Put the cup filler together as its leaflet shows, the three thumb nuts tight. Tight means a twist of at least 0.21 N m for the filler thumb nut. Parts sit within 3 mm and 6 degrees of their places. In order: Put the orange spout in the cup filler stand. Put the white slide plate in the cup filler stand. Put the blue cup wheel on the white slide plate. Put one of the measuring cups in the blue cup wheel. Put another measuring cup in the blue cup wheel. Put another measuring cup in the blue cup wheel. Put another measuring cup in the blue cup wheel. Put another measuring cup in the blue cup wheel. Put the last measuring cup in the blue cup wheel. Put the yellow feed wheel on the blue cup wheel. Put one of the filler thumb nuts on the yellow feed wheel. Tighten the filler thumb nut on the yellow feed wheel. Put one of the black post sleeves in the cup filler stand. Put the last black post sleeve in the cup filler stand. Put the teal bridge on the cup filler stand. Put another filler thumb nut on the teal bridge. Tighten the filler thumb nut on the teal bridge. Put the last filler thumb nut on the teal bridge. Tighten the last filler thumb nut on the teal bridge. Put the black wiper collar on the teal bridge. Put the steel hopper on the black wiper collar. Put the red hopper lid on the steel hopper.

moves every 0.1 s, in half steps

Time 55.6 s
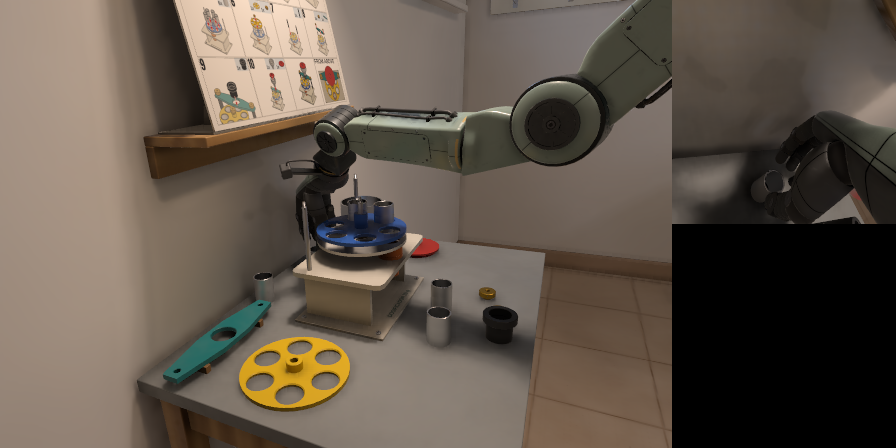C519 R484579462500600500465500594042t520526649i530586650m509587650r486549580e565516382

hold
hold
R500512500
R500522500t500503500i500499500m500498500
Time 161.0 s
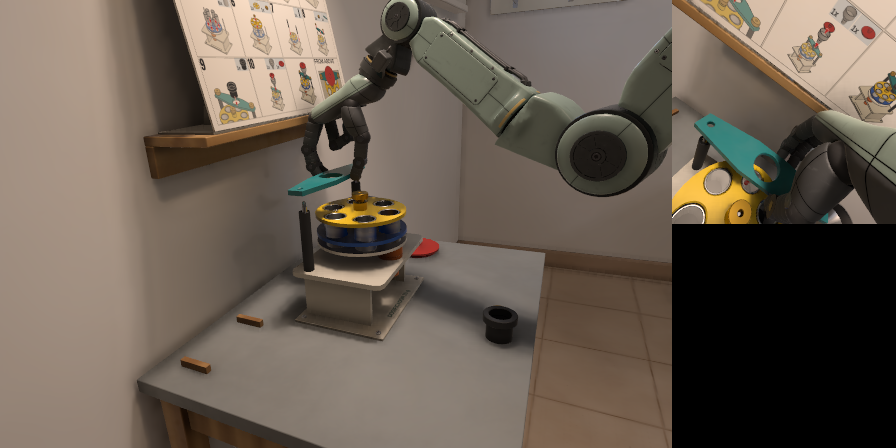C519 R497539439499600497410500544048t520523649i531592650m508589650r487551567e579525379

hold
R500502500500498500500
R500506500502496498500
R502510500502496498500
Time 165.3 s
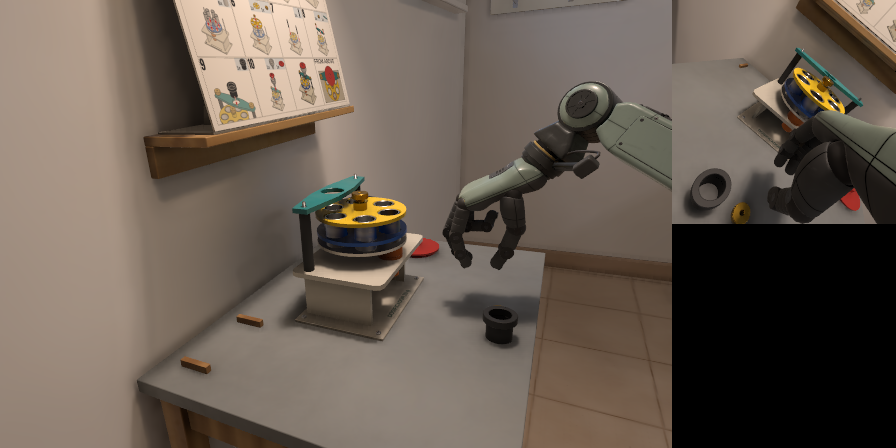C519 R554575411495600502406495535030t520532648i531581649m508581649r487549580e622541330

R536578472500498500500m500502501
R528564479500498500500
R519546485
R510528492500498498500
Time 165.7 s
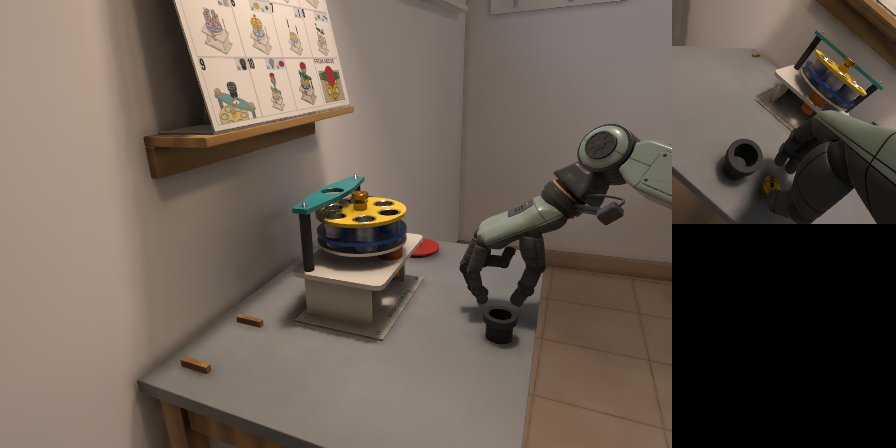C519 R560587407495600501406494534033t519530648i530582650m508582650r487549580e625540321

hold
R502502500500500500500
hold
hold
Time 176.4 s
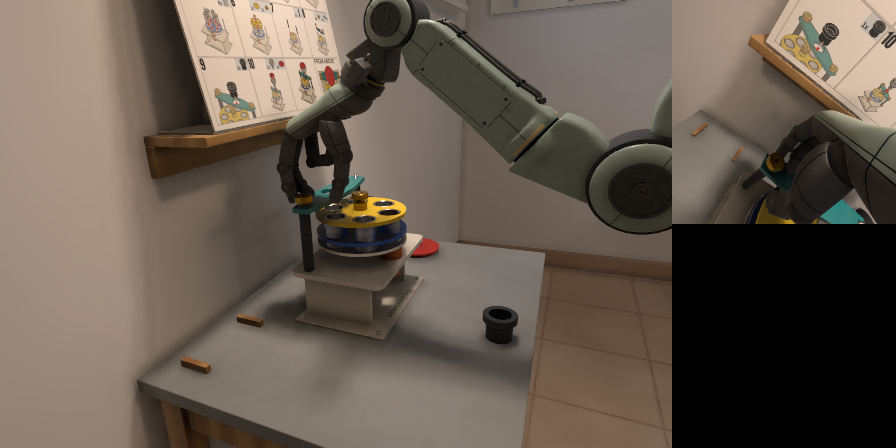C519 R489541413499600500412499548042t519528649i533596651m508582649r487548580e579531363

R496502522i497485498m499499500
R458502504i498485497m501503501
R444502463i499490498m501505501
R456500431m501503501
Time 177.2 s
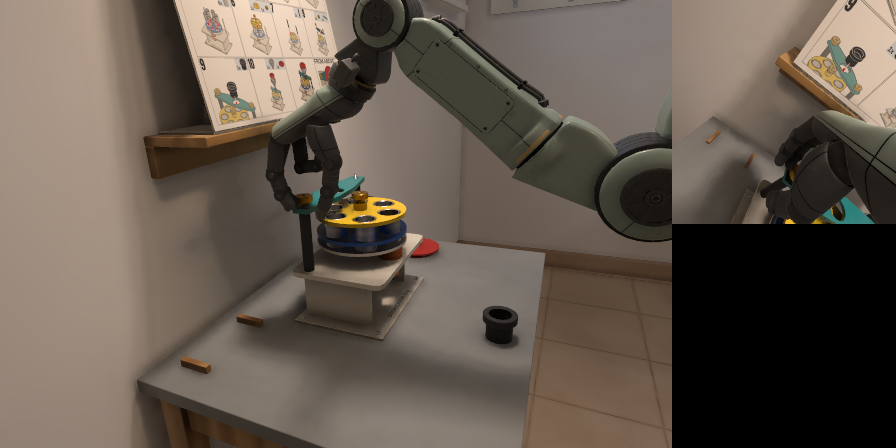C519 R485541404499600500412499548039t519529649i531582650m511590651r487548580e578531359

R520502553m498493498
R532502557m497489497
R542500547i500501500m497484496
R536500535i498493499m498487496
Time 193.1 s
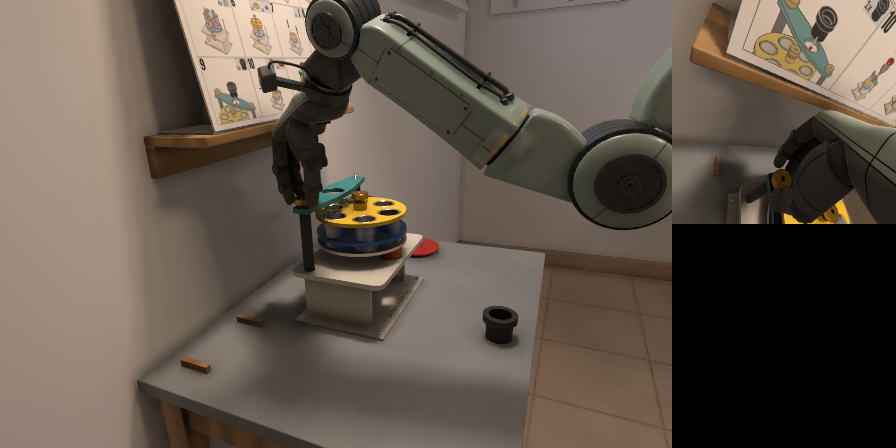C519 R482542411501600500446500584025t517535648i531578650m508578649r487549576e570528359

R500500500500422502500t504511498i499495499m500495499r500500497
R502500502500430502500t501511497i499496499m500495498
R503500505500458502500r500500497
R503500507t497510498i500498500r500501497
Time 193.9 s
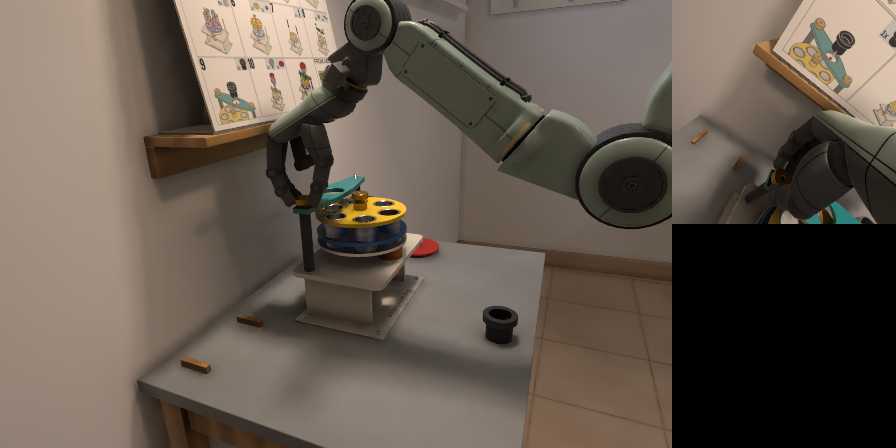C519 R483542412500600500413499549020t521537648i530575649m508576649r487550570e575529363

R499500504500504500500t499531488i498486495m499486494r500501499
R498500500500518500500
R496500497500536500500t499532487i498486495m499485494r500501499
R496500499500552500500
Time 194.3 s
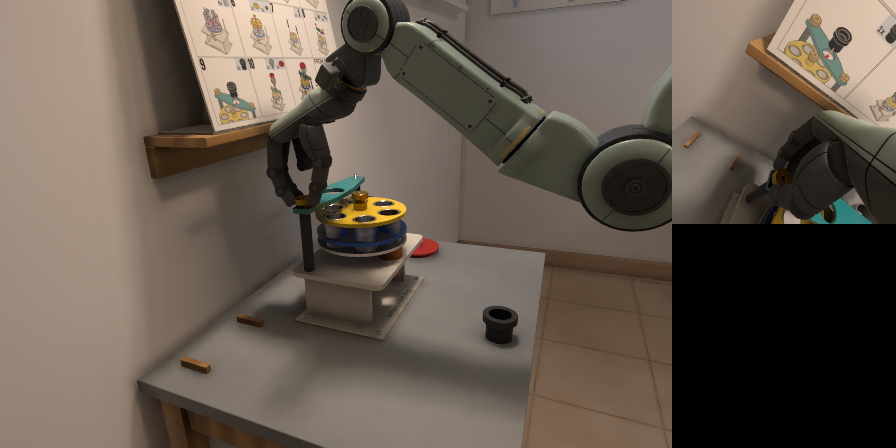C519 R483542411499600500420499560018t517538648i530573649m507576649r487551568e575529362

R498500500498564500500
R500500500500568498500t505532487i498489496
R502500502500568498500t507531488m499482492
R504500503500570498500
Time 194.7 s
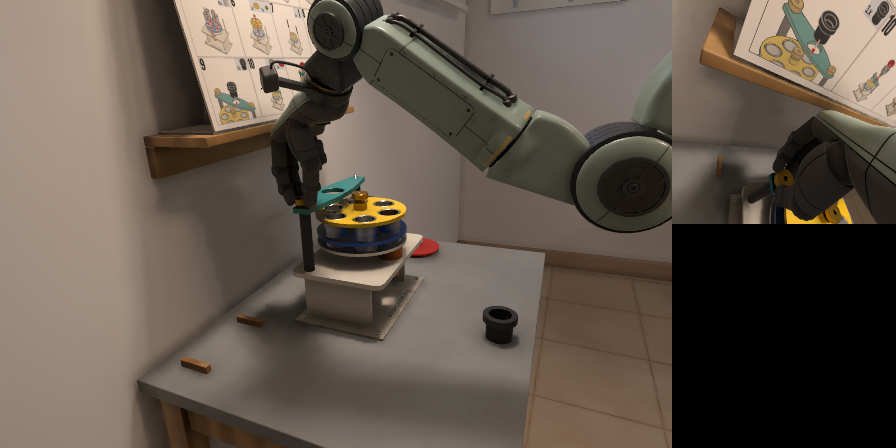C519 R482542411499600500457500590016t511540647i530570648m508579650r487552568e569527358

R504500503500564498500t510530489m499479491
R506498503500538498500
Rt515529490i498493498
hold
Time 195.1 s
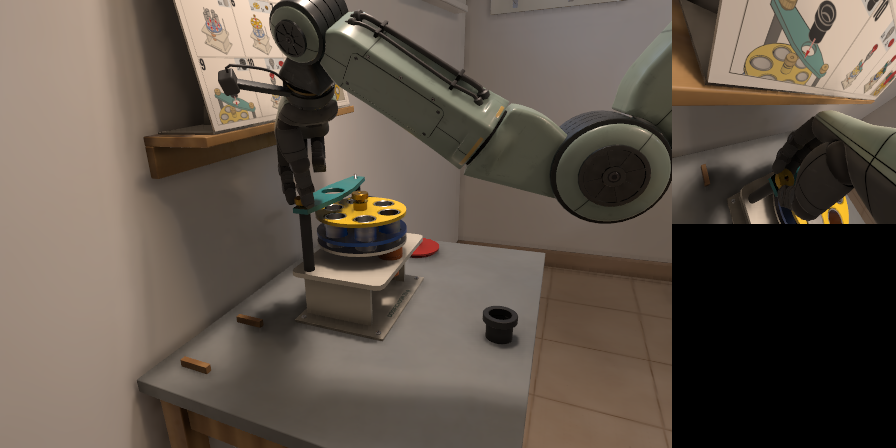C519 R481542411500600500484500599014t508541646i530568647m508580650r487552568e564524357

R510498502500504500500t517529489m499478490
hold
Rt517529489
Rt512521494i498495498m500484494
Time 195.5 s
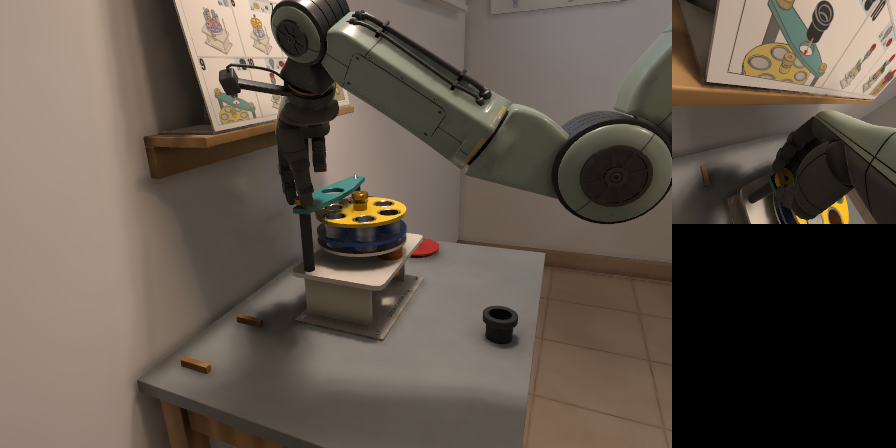C519 R482542411499600501484499599015t511541647i531569648m507580650r487552568e564524357

Rt503506498i499498499m501495498
Rt498500500i500500499m501500500
Rt499500500i500501500m500501500
Rt500499500
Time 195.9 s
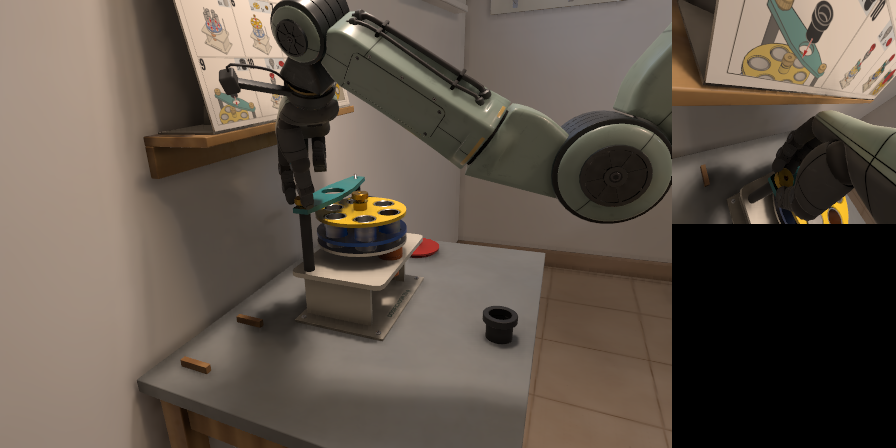C519 R482542411499600501484499599018t509539647i531570648m507582651r487552568e564524357

Ri499501500m499500499
R507500503t500498500i499502500m500501500
Rm500501500
R504500501498494498500t500499499m500501500
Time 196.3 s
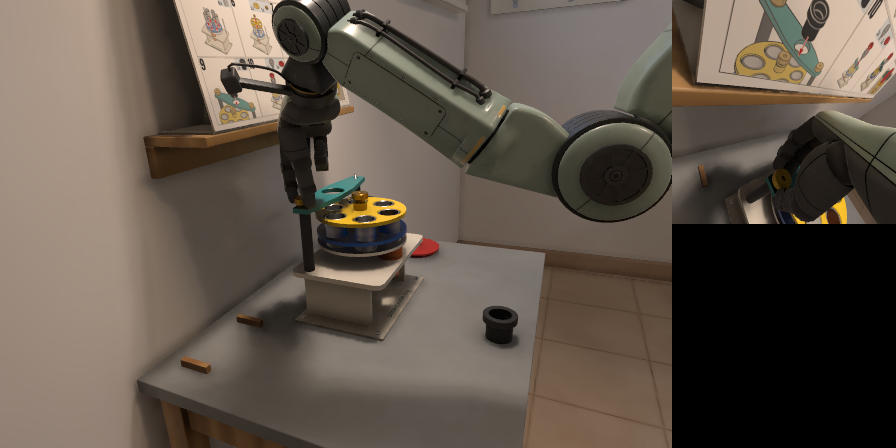C519 R482542411500600500484500599023t509537647i531574649m507583650r487552568e564524357

R502502498498464498500m500499500
R502502498500436500500m500498500
R504500501500422500500m500497500
R504500501500420500500t510496502i500503501m501497499r500497512
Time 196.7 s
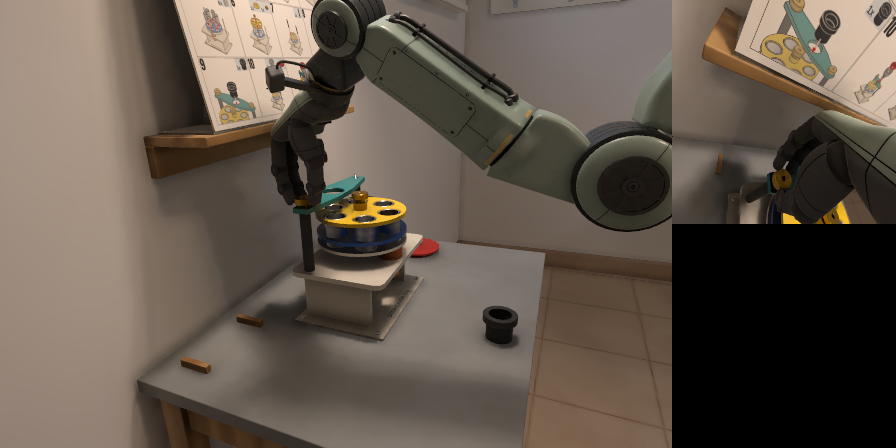C519 R483542411501600501441500580022t510536646i531574649m507580650r487552568e570528359

R502500500500420502500t510501502i500501501r500497511
R500500500498428502500t509506500i499498500m501496498r500498506
R501500504498456502500t504514497i499494499m500494498r500501497
R503500507t501499501i500502501m500499501r500500502
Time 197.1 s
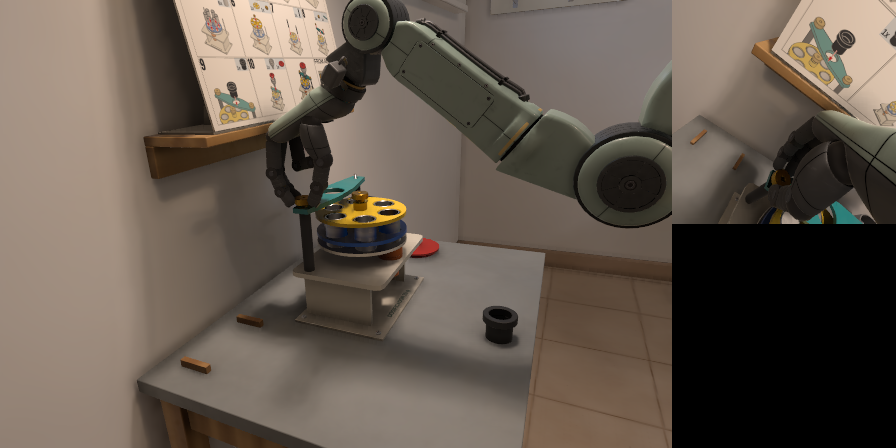C519 R483542411500600500413500549020t521536648i530574649m508577649r487549575e575529363

R503500505500498500500i501504501
R501500504t499498501i501504500m500501501
Rt499499500i500502500
Rt499501500i500496500m500497500
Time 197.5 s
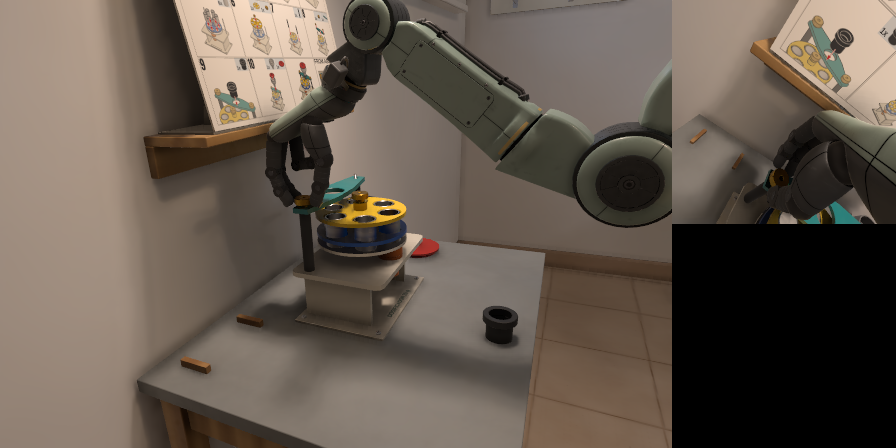C519 R483542412500600500413500549025t520534649i531578650m508578650r487549579e575529364

Rt499502500m500494500
Ri500494500
Ri500499500m500497500
Rt501516496i499492498m500494497r500500498
Rt503529490i498487495m499488494r500500496
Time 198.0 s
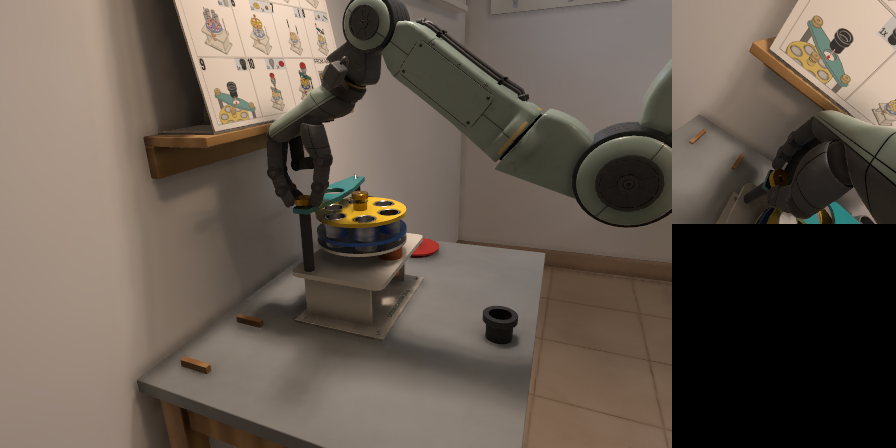C519 R483542412500600500413500549022t520534649i531575651m508574651r487549580e575529364

R500500498500504500500t504537485i497482493m499484491
R499500496500516500500m499484492r500500496
R497498493500532500500i496481493m499484492r500500497
R497498493500544500500r500500497
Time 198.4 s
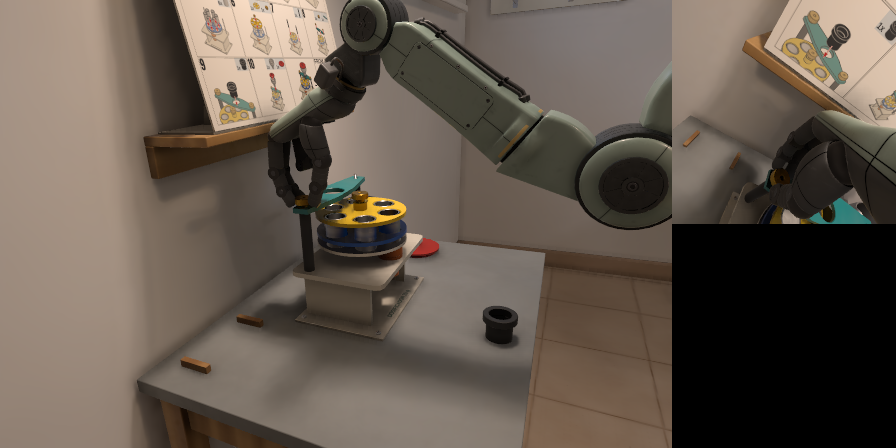C519 R483542412500600500420500560017t517537648i531573650m508574650r487549574e575529362

R499498496500552500500m499482492r500501497
R499498496500554500500
R500498498500556500500t512534487i497484494m500480491r500501497
R502498498500556498500
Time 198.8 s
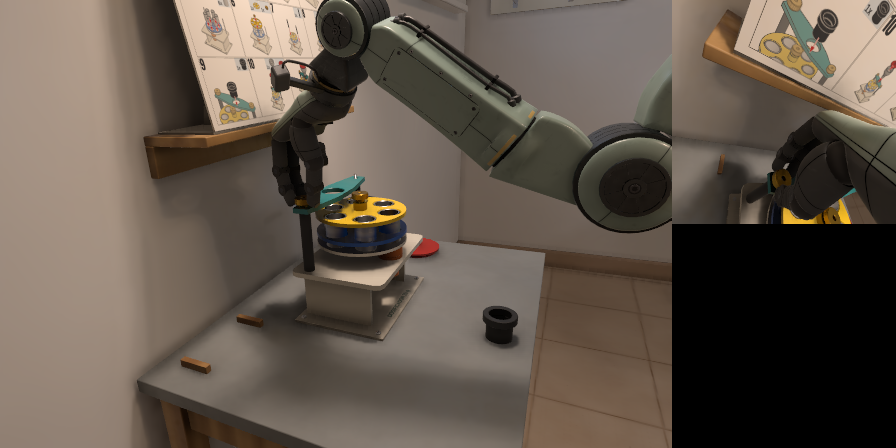C519 R483542411499600500449500586015t510539647i531571650m506575650r487550571e571528359

R500498498500552498500t517533487i497484494r500501497
R502498498500532498500
Rt521533487m499478490r500501498
R503498496500504500500t523533487r500501499
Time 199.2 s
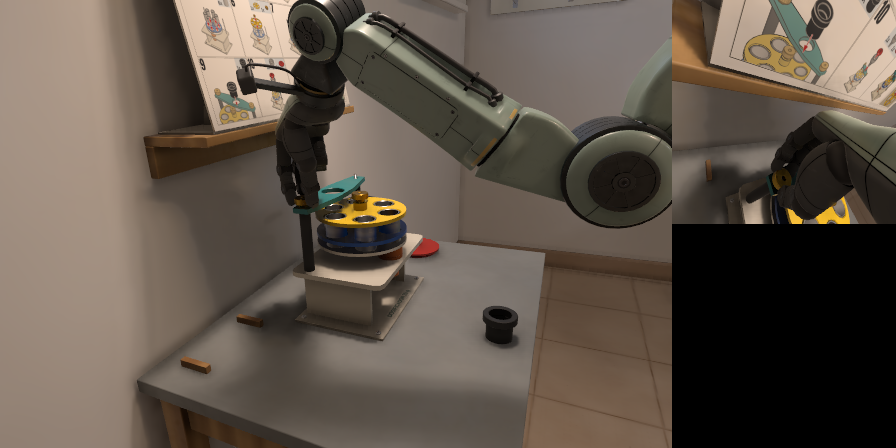C519 R482542411500600500470500595014t508540647i532569649m507576650r487551568e567526357

hold
R502498498t524533487i495485494
R502498498t516524493i497489496m501485494
Rt496508498i499497499m501495498
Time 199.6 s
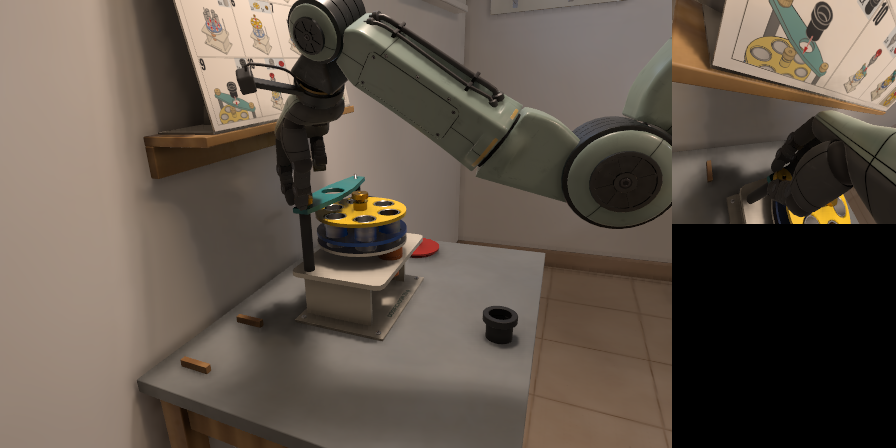C519 R482542411499600501471499596012t527542648i531569649m505576651r487552567e567526357

Rt485497500i501501500m500499500
Rt486497499m500500499
Rt490498499i500501500m500499499
Rt494500498i500501499m500499499
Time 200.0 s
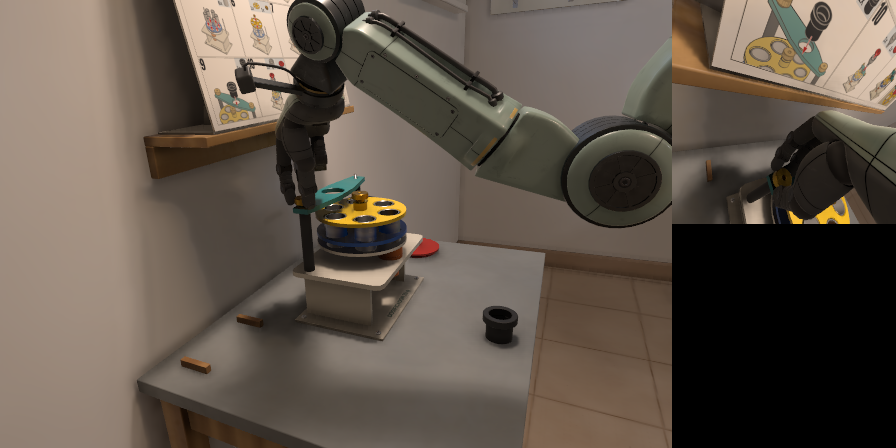C519 R482542411500600500471499596019t512537648i533572650m506579651r487552567e567526357

Rt495498499i500503500m500501500
Rt500494500i500509500m501505499r500498504
Rt506494501i499509500m502506499r500497507
Rt509496501i497507500m502503499r500497508
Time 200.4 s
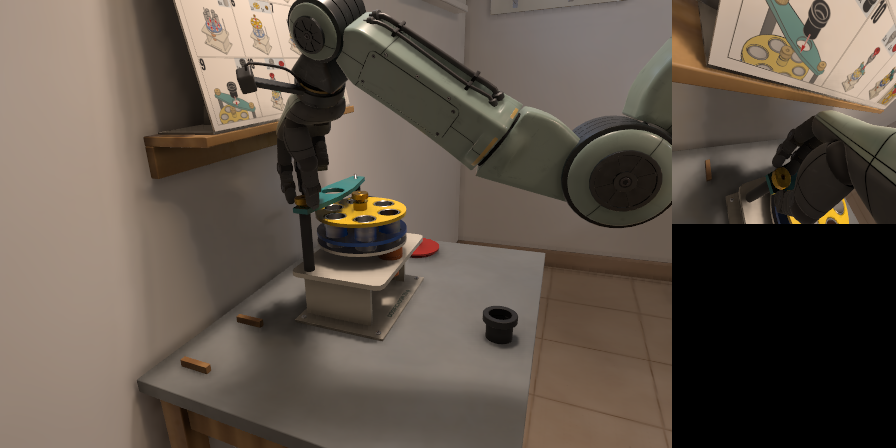C519 R483542411500600500472500596029t511533647i533579650m506583650r487549571e567526357

R500496500t507499501i498502500m502499500r500499507
R500484500t504500501i499499500m501497500r500500505
R504470503t502499500i500500501m500499500r500500504
R518466512500496500500t502499500i500501500
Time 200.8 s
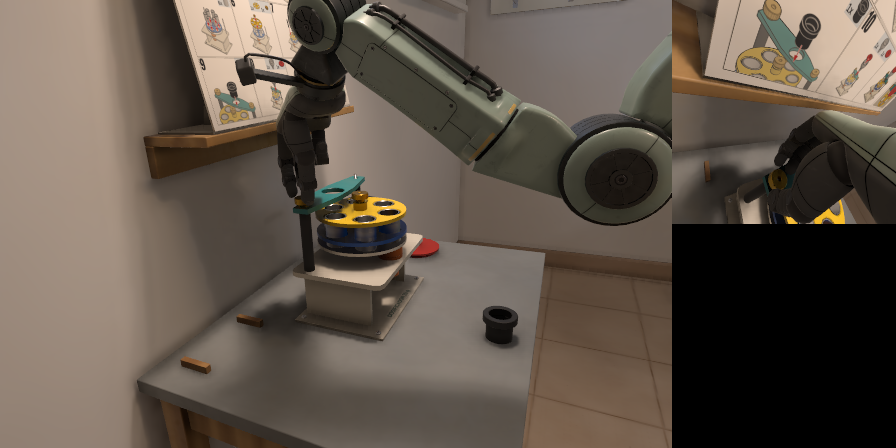C519 R483539411500600500472500596031t518531648i531581650m508581650r487548579e566525358

R534470525500492500500i500501500m500501500
R546478546502486500500
R552486567504482501500
R554492582502478500500
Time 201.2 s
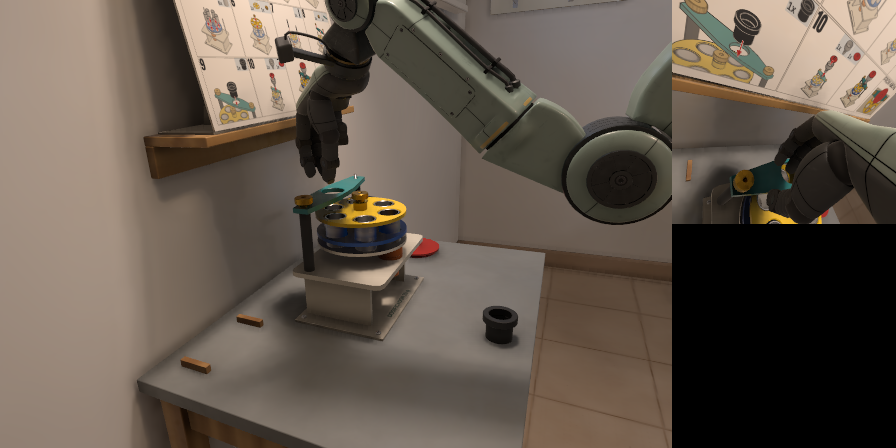C519 R492534421499600502462498593033t520531648i531582650m508582650r487548580e571527362

R552496589502474500500
R549502593504472501500
R547504595504472501500
R545508594504470503500
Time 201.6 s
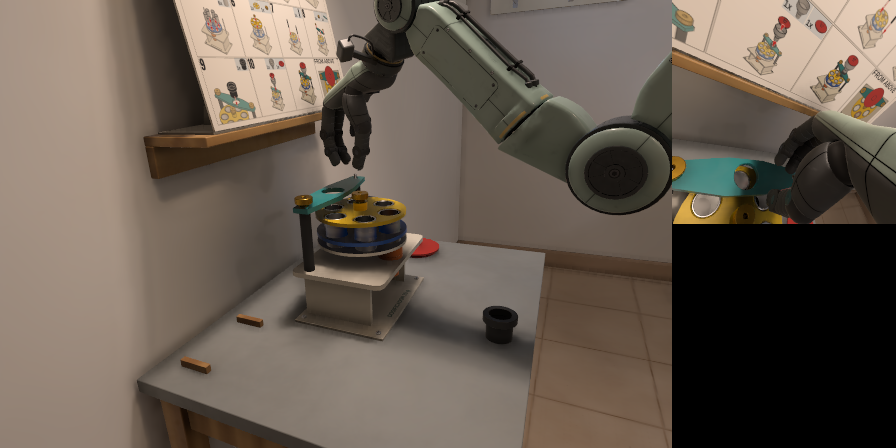C519 R502533439499600503446497584033t520531648i531582650m508582650r487548580e578528372

R543514592504468503500
R537524584504466503500
R528534577504466501500
R517542562504466501500
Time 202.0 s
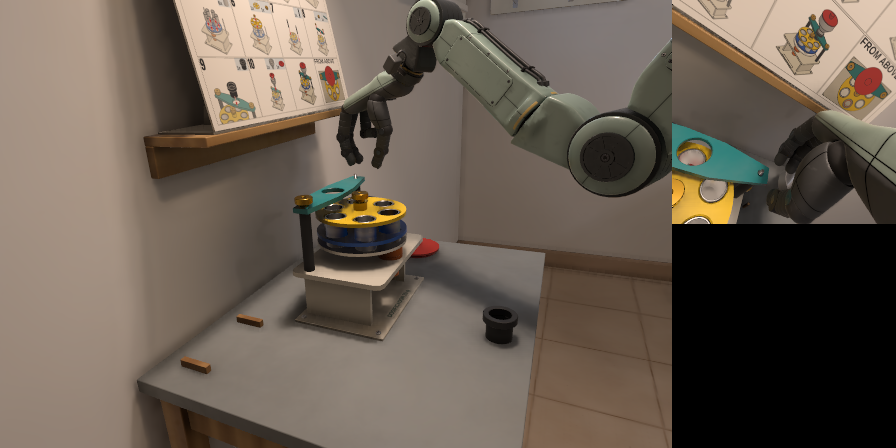C519 R511539460497600505424494565033t520531648i531582650m508582650r487548580e585526382

R505550546502466500500
R496554532502466500500
R492552523502468500500
R489544514502474500500
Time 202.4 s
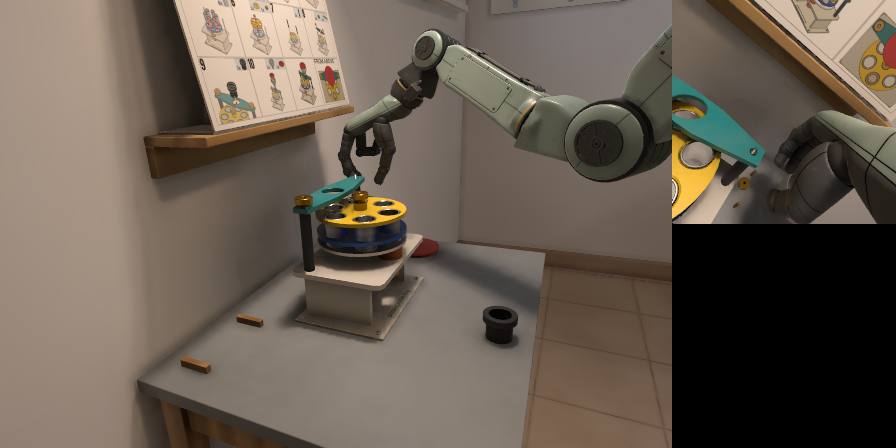C519 R512549468495600505411494546033t520531648i531582650m508582650r487548580e587523388

R490530508502482500500
R494516501500490500500
hold
hold
